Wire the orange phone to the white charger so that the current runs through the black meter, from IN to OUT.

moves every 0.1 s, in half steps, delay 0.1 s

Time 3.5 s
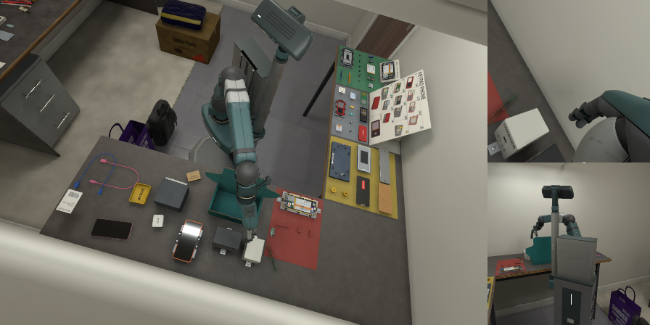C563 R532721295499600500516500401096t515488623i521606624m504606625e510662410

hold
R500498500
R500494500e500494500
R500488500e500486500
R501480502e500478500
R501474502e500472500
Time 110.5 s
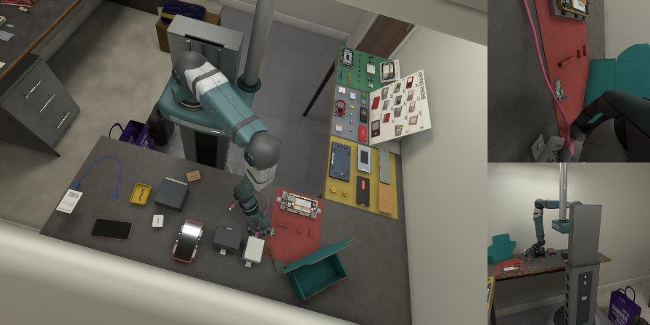C563 R549766290485576437598504482004t519533606i519560607m506544563e529634324

Rt501513492i502486493
Rt501515491i503484491
Rt501517489i504482489
Rt500514492i502486492m500501499
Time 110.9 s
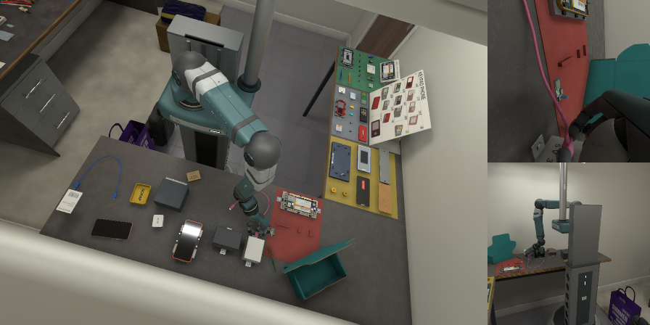C563 R549766290485576437598504482004t519533606i519560608m506544563e529634324

R500500500500500500500t500513492m500501500
Rt500515491i503484491
Rt501518489i504482489
Rt501520487i504481487
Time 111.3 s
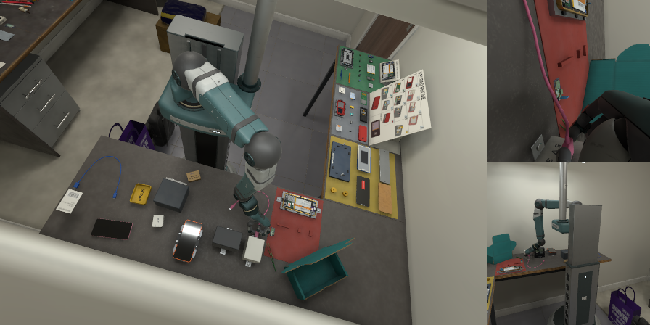C563 R549766290485576437598504482004t519533606i519559608m506545562e529634324

Rt500516490i502484490
hold
Rt500515491i503485491
Ri502484490
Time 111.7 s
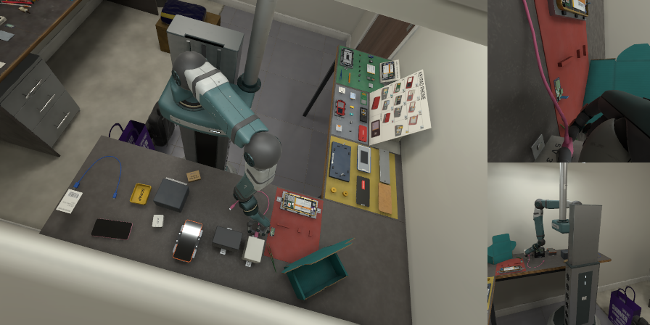C563 R549766290485576437598504482004t519533606i520560608m506545562e529634324

Rt501517489i503482488
Rt501519487i504481487
hold
hold
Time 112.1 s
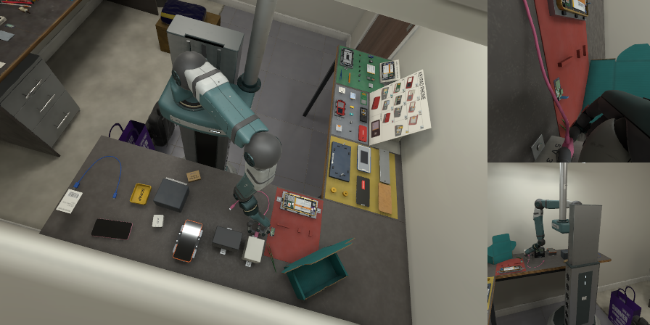C563 R549766290485576437598504482004t520533606i519560608m506545562e529634324

Rt500518489i503482488
Rt500514492i503485491m500500499
Rt499510494i501489493
Ri502488493
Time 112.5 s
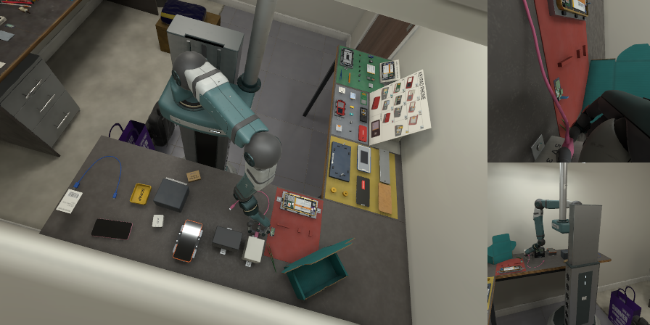C563 R549766290485576437598504482004t519533606i518560608m506545562e529634324

Rt499514491i503485491
R499500498t500516490i504483489m500500501
R501500496t500517489
R502500493t500516490
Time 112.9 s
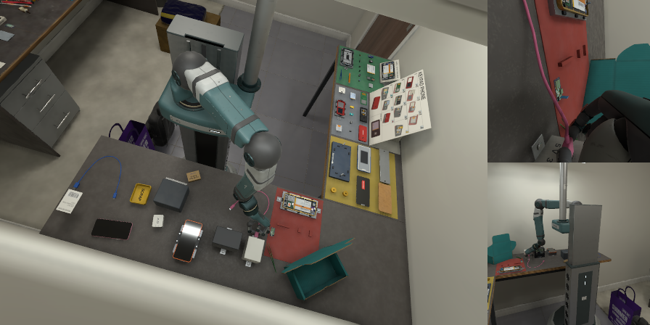C563 R549766290485576437598504482004t519533606i519560608m506545562e529634324

R504500491t500518489i504481488
Rt500519488i504480487
R502500493499502498500
R496502495
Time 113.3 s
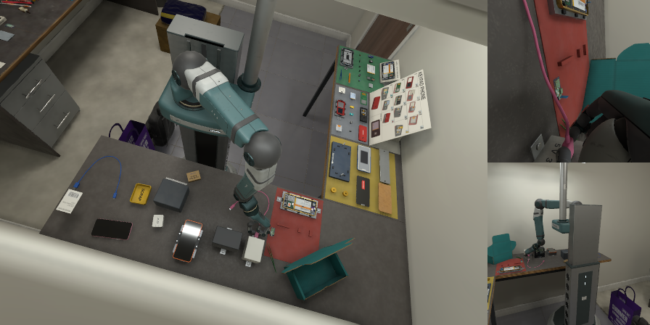C563 R549766290485576437598504481004t520533606i519560608m506545563e529634324

R495502495
hold
R498500494
R502500491
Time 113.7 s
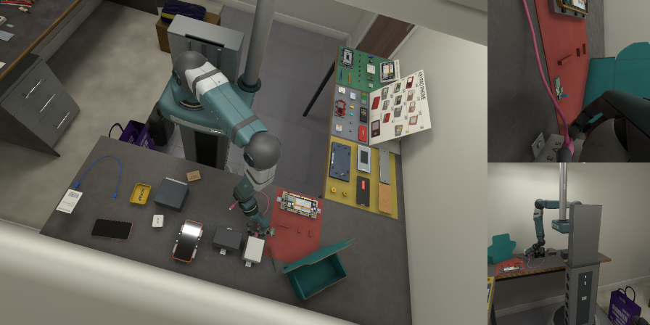C563 R549766290485576437598503481004t519533606i519560608m506545563e529634324

R503502489
hold
R500500492
hold
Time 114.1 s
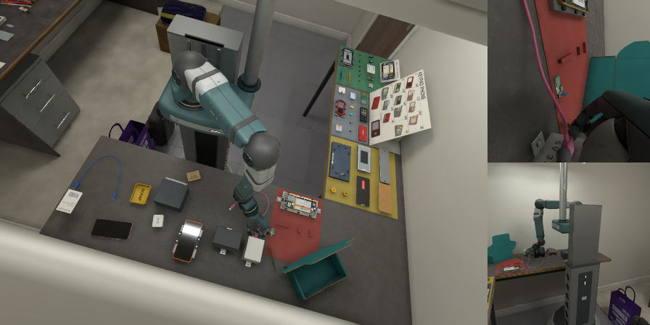C563 R549766289485576437598503481004t520533606i519560608m506545563e529634323

hold
R501500496
hold
hold
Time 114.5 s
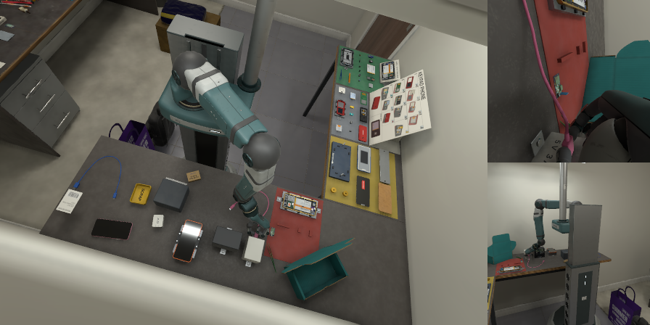C563 R549766289485576437598503481004t520533606i519560608m506545563e529634323

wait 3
R501502496
hold
R501504498t499515491i502484490
Rt500505497i501494497
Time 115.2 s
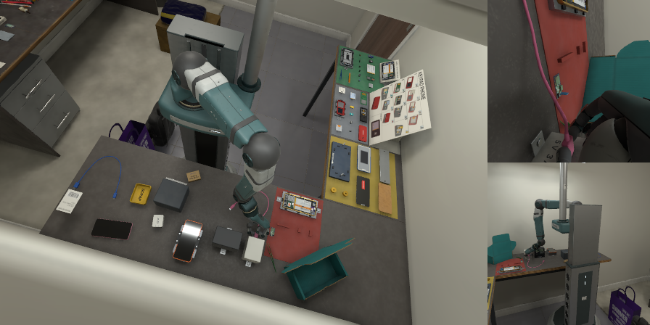C563 R549766289485576437598503481004t520533606i519560608m506545563e529634323

Rt500499500i500501500
Rt500496501i499503500
Ri499503500
R501500498t500497500
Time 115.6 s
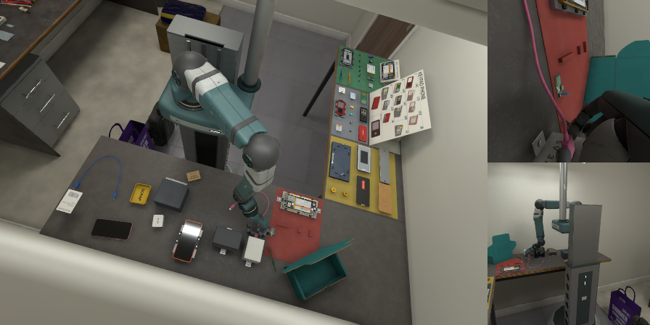C563 R549767289485576437598503481006t520532606i519561608m506545563e529635323

R501500502t500500499i500502500
R504498513500498500500t499501499i499501500m500499505
R505498526500496500500m500499506
R504500520500496500500m500500506
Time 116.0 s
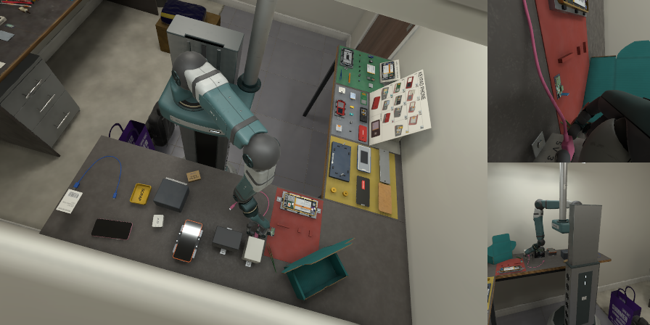C563 R549767289485576437598503481009t519530606i519564608m506545563e529635324

Rt499500501m500500506
Rm500499505
R500500500t499505500i500495500m500499505
hold
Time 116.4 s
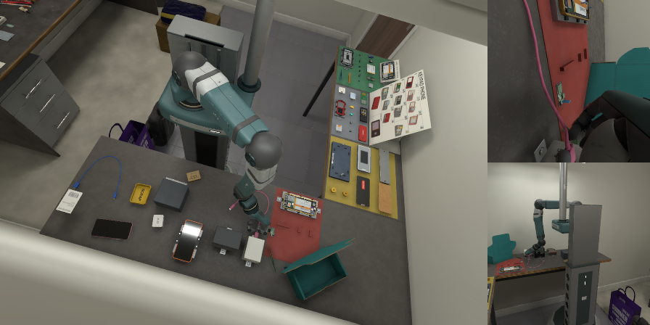C563 R550767292486576436598503483008t518530606i518564608m506544571e530635324

Ri501495500
Rt499500500i500499500
Rt501506496i502492495m500500499
Rt502515491i503484490m500500497
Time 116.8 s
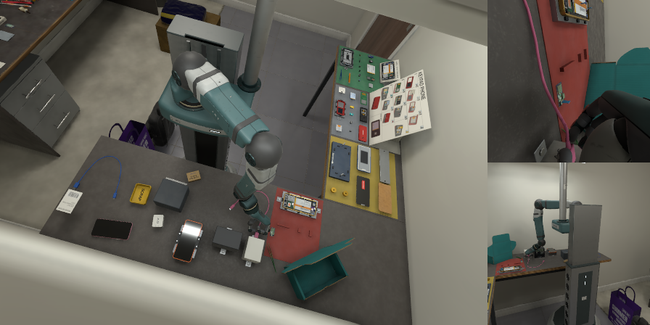C563 R550767292486576436598503483003t518533607i518561609m506544574e530635325

Rt503521486i505479485
Rm500500497
R500498500t502523486i504478485m500500497
R499498498m500500497
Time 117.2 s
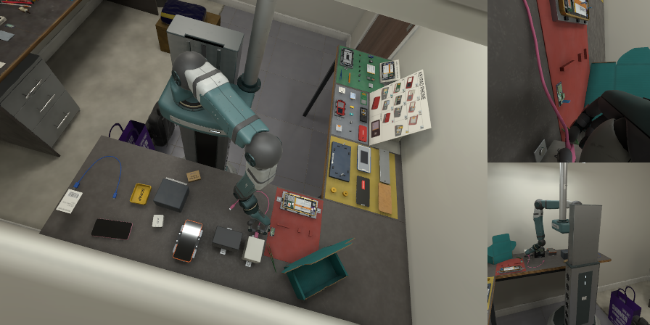C563 R550767292486576436598503483003t518533607i518560608m506544571e530635324

R499498496t503523485m500500497
R500498494m500500497
R500496492500502500500
R499496490m500500497
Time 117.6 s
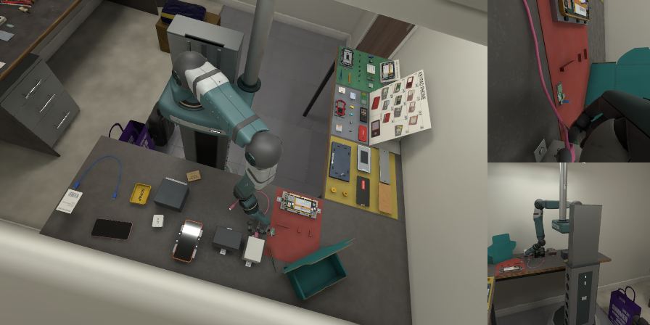C563 R550766292486576437598504483003t518533607i519559608m507544568e530634324

R499498490
R501498487
R501498487500502500500i504479486m500501498
R501500487
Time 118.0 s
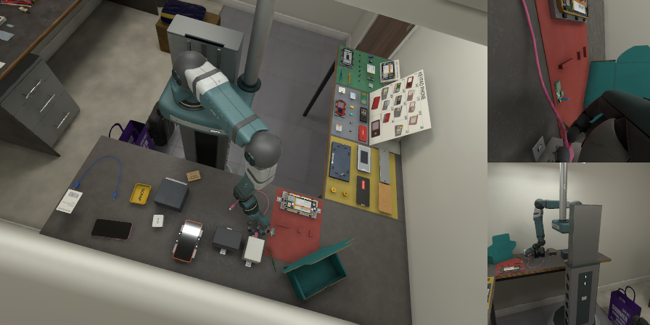C563 R549766291485576437598504482003t521533607i519559608m507544565e529634324

R501500487
R501500487
R499502488500502500500
R499502488
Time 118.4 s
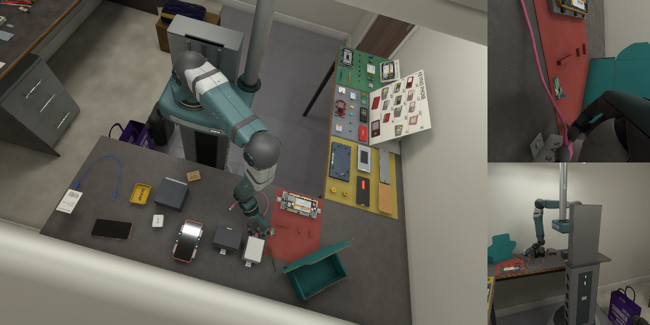C563 R549766289485576437598504481003t521533607i519559608m507545563e529634323

R499500490499502498500
R501500489
hold
hold
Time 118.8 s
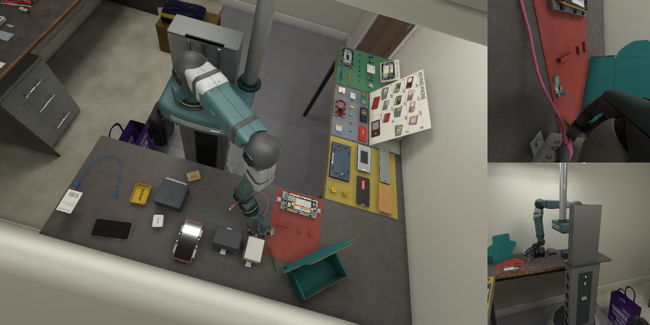C563 R549766289485576437598504480003t521534607i519560608m507545563e529634323

R502500493500500500500
R501500496t499517489i503483489
R501500498t499506497i501494497
Rt500499500i500501500
Rt500496501i500503500
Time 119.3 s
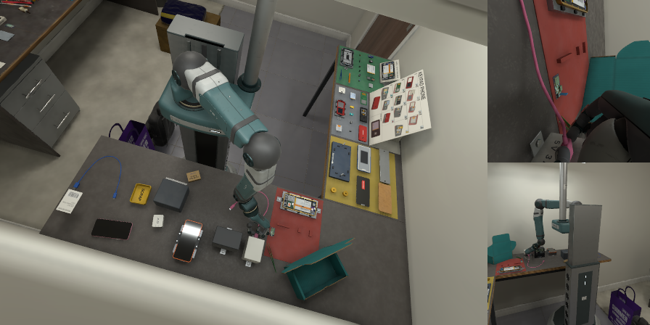C563 R549766289485576437598504481004t521533607i519560608m507545563e529634323

Rt500494501i500505500
R501500498t498492500i499508499m500499505
Rt497496500i499506500m500498507
Rt497499499i499503499m500498508
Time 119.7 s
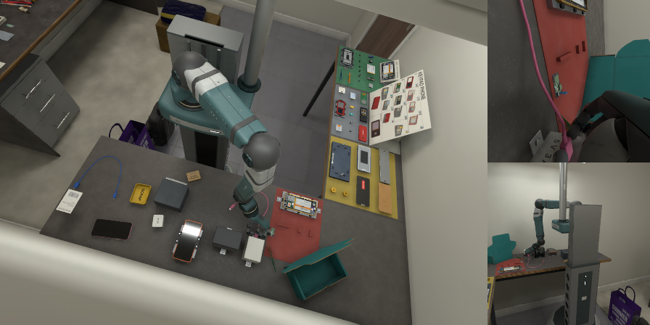C563 R549766288485576437598504480012t521528607i519565608m507544564e528634323

R500498500i499500500m500500506
R501494502m500501504
R500486506
R499474513502500499500
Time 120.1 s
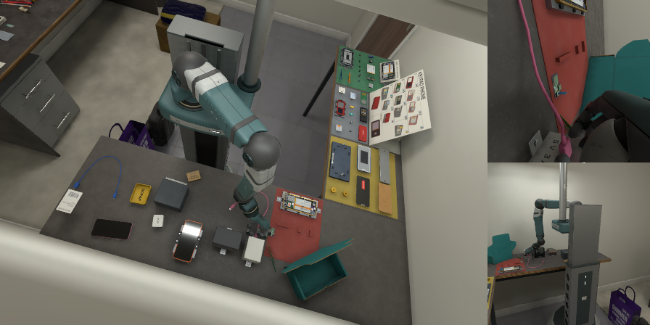C563 R549765288485576437598504481014t518527606i517567608m507543573e529633323

R495464520503502497500t499498500i500502500m500500501
R483462530510510493500
R470468540518518489500
R454482550526530482500
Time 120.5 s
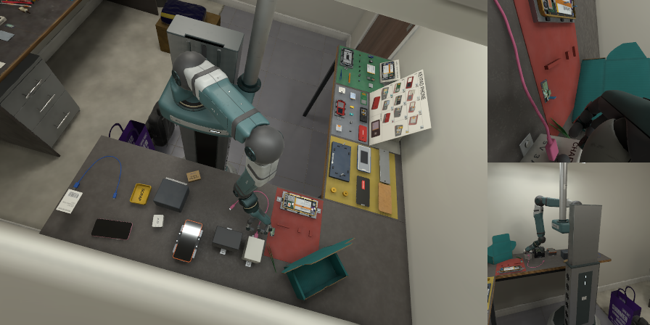C563 R548759293485579441597502478015t517526606i517569608m507544574e529626324

R444498559533540476500
R437512564537546475500
R432522563537550475500
R431528563535554476500
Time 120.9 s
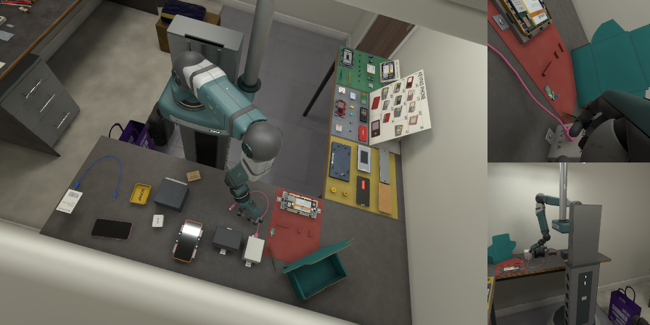C563 R536758306486592464587495451016t517525606i517569608m507544574e526622323

R432530561533554476500
R442530554528548480500
R454528542520540484500
R465522531515530487500
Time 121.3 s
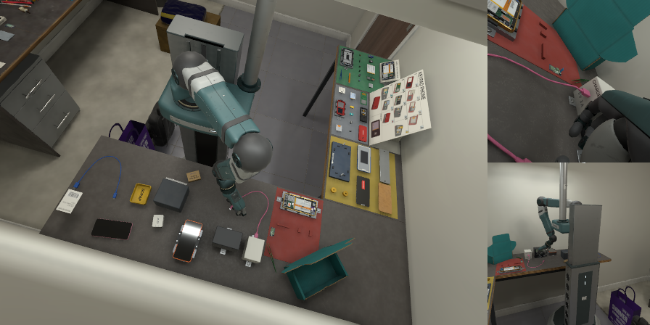C563 R523764320495600492562497421016t517525606i517569608m507544574e521630319

R478514519509518493500
R488506510505508496500
R496502501
R499500498500500500500
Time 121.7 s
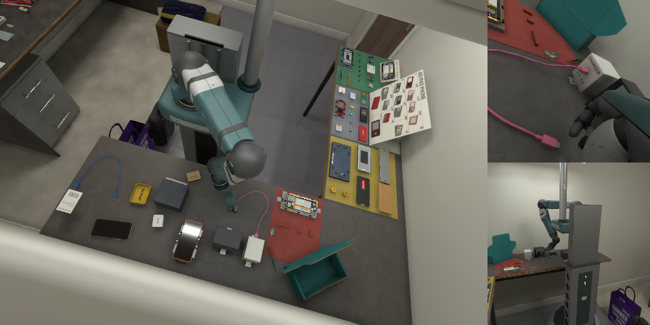C563 R518768326500600500548500412016t517525606i517569608m507544574e519635317

hold
R502502499
R510512497500496500500
R518526497500494500500
R520536496500494500500
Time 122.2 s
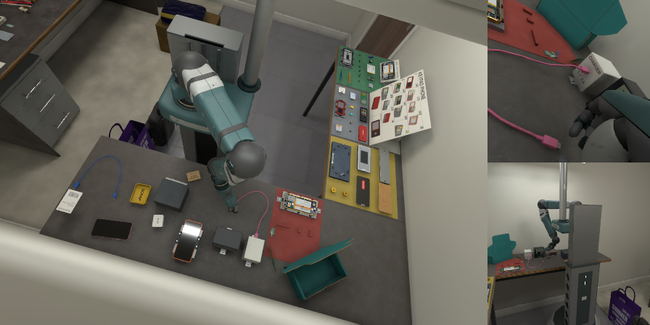C563 R519769325500600500549500413016t517525606i517569608m507544574e519635317

R520540496500494500500
R512532499
R504522501500498500500t501505500i501495500
hold
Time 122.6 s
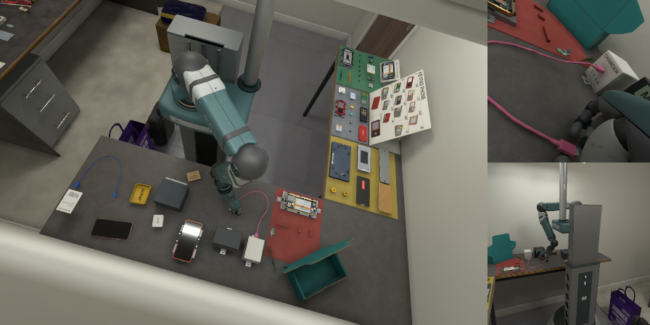C563 R523777325500600500552500415016t517525606i517569608m507544574e522642319

Ri500496501
R500504500i500496500
Ri500496501
Rt500502501i500496501
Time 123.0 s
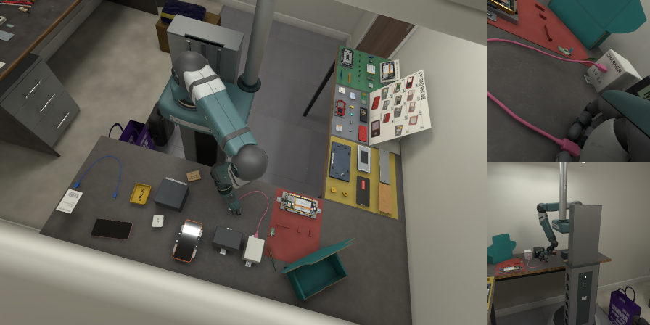C563 R523777324500600500552500415009t518529606i518564607m507544574e522643319

Rt500503501i500496501
Rt500503500
Ri500500501
Rt501507497i502493497m500500499
Rt502515492i503485492m500500497
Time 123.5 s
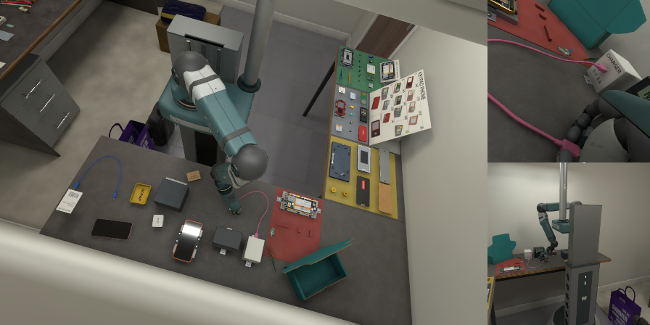C563 R523777324500600500552500415004t518533606i518560607m507544574e522643319

Rt502520488i504481488
R499502502499496502500t502517491i503484491m500500497
R499502502491476513500t501515492i503485492m500500497
R499500502482454526500t501512493i503487493m500500497
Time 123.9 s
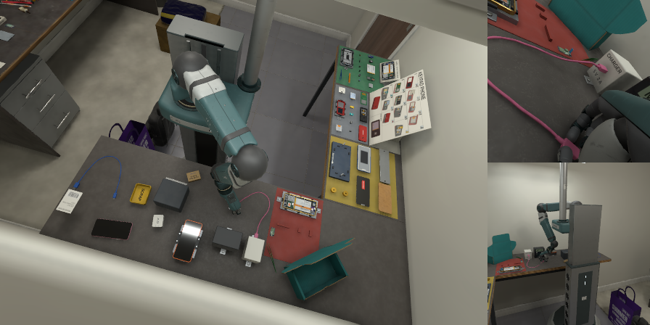C563 R523777324500600499553499415001t519535606i518559607m507544571e522643319

R501500504475446530500t499509495i502489495m500500497
R501502504470446527500t499506496i502492496m500500497
R499502504467450524500t498504497i501494497m500500497
R499502504467452522500t499502498i501496498m500500497
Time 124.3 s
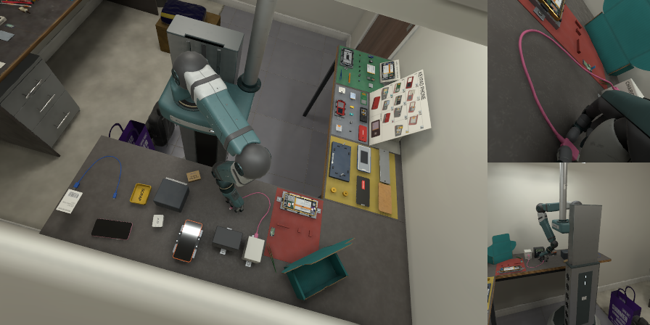C563 R523777324485597479580499440001t519535606i518558607m507544567e525644321

R499502504464458519500t499501499i500497499m500500497
R497502505463462517500t499500500i500498500m500501498
R497502505463466515500m500501500
R499502502462470511500i500499500m500500502
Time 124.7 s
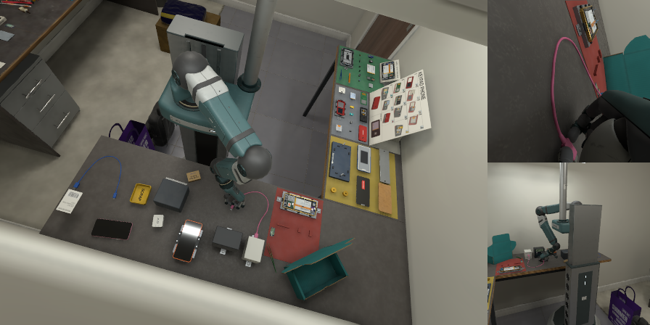C563 R523776323483585450595499468002t518535605i518559607m507544564e527651323

R499504502461474509500t500499500m500500503
R499504502462478506500t500501499i500497499m500499504
R499502502476486505500t501508496i502491495
Rt502516492i503484491m500500501
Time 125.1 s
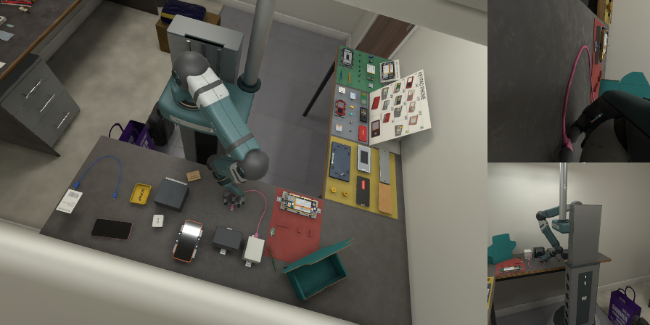C563 R523776323491565424599500488002t517534605i518558607m507544567e527663327

Rt503520488i504481487m500501498
R498502501498500501500m500500497
Rt503522487i504480486m500500497
R498502501500500500500m500500497
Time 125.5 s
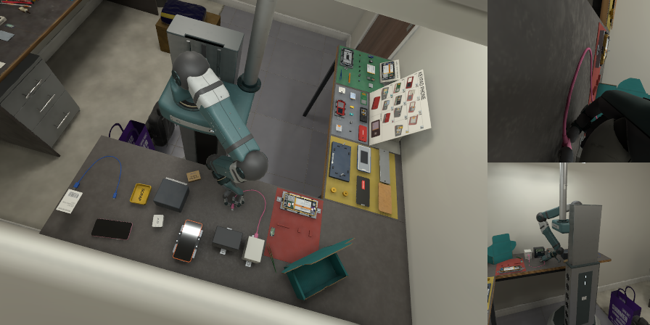C563 R523775323492563423599500489001t518535606i519558607m507544566e527664327

R498496501i504479486
R499490498m500501498
R499486496
R500480494500502500500
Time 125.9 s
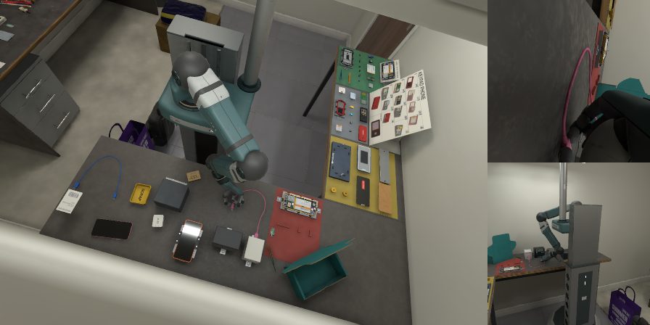C563 R523775323492563423599500489001t517535606i519558608m507544563e527663327

R501468481500504500500
R503454466500506500500
R504440447500510500500
R504432434500512500500
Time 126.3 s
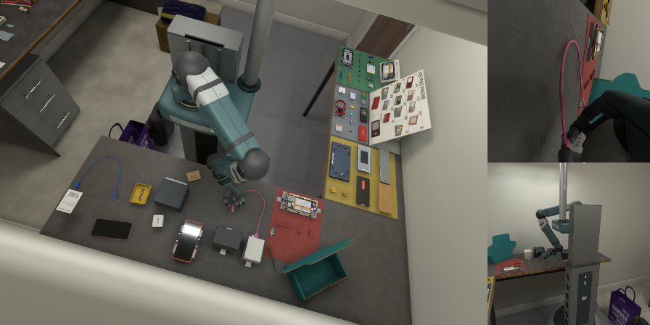C563 R523768319490563423599500487001t517535606i519558608m507545563e527655324

R504436434500510500500
R504444441500510500500
R502460456
R501476473500504500500
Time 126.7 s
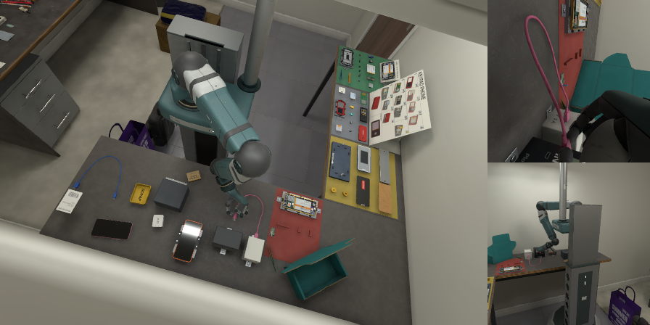C563 R524754306484563424598500479001t517535606i519558608m507545563e523636319

R500488485
hold
hold
hold
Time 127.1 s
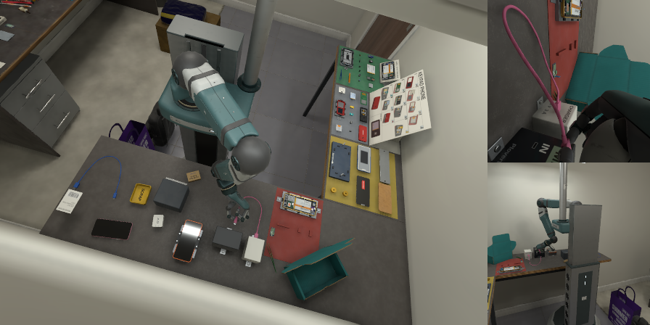C563 R524751302482564425597500477001t517535606i519558608m507545563e521632318

R501506498
R505512495
R508520492501500498500
R511526488503502497500
